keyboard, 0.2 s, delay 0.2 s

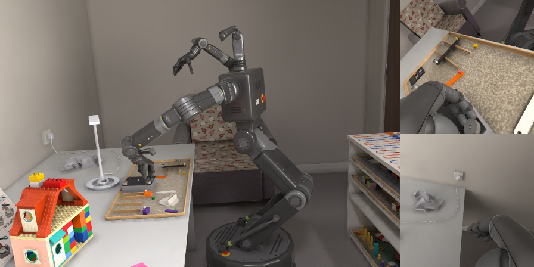R -123 217 2476, -12 91 -40, -96 0 29, 96, tips 15 -12 123, 21 106 124, 4 106 125, -13 107 122, -28 104 102. L -288 639 1719, 0 100 0, -34 0 -94, 17, tips 15 -30 124, 24 -63 125, 6 -63 125, -10 -40 60, -21 -39 54. Base. Camera 696, -2 24 97, 100 7 0

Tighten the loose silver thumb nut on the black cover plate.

L> f1 e18 x15 little 0 -1 -1
